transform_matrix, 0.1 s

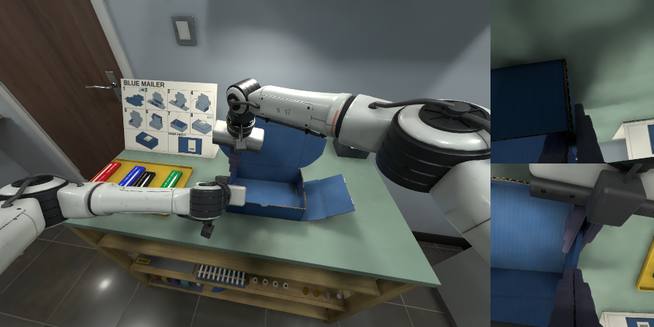R 559 125 921, 15 17 -97, -6 98 17, 0. L 532 130 853, 73 2 -69, -3 100 0, 9. Base. Head 10 42. Camera 151 14 1319, 73 13 -67, 17 -98 0
right matrix: -0.987 -0.058 0.150 0.559 -0.031 0.984 0.173 0.125 -0.158 0.166 -0.973 0.921; gripper: 0.000
left matrix: -0.685 -0.033 0.728 0.532 -0.025 0.999 0.021 0.130 -0.728 -0.004 -0.685 0.853; gripper: 0.009
base: 0.000 0.000 0.000
head: 0.174 0.735

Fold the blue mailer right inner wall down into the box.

right matrix: -0.987 -0.066 0.146 0.562 -0.037 0.981 0.191 0.102 -0.155 0.183 -0.971 0.921; gripper: 0.005
left matrix: -0.697 -0.041 0.716 0.536 -0.033 0.999 0.026 0.131 -0.717 -0.006 -0.698 0.846; gripper: 0.000
